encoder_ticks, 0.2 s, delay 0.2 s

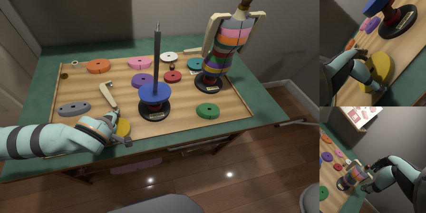R joints 55 103 14 106 139 -116 68, 421 -374 464, 17 1 -99, 98 8 17, 51, tips 13 8 104, 18 71 105, 3 71 105. L joints 71 44 -74 127 63 -108 123, 438 50 24, 0 0 -100, -99 16 0, 81, tips 13 7 103, 21 -114 88, 3 -89 107. Torso joints 166. Base. Head -14 43. Camera 189 -22 507, 53 -18 -83, -24 -97 6
2677,3224,2209,3258,3628,723,2816,51,13,8,104,18,71,105,3,71,105,2858,2545,1204,3496,2764,819,3446,81,13,7,103,21,-114,88,3,-89,107,166,0,0,2048,1884,2536

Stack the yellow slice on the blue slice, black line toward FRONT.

2677,3224,2210,3258,3628,722,2817,51,13,8,104,18,71,105,3,72,105,2871,2549,1214,3507,2796,802,3455,80,13,-3,105,21,-117,86,4,-71,108,166,0,0,2048,1884,2536
